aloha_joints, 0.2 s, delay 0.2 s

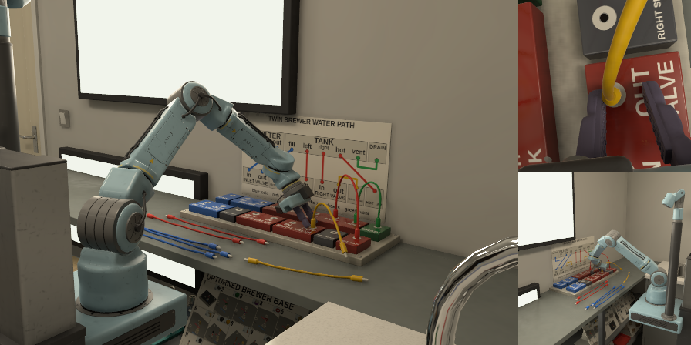R joints -17 49 -36 93 -31 46 84, 619 -179 64, 2 -63 -78, -100 -2 -1, 30. Torso joints 539. Base. Camera -575 -856 474, 79 58 -19, 59 -81 2
[-0.292, 0.848, -0.633, 1.620, -0.545, 0.804, 1.464, 0.42, 0.539, 0.000, 0.000, 0.000]

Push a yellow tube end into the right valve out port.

[-0.328, 0.784, -0.639, 1.649, -0.570, 0.854, 1.414, 0.42, 0.539, 0.000, 0.000, 0.000]
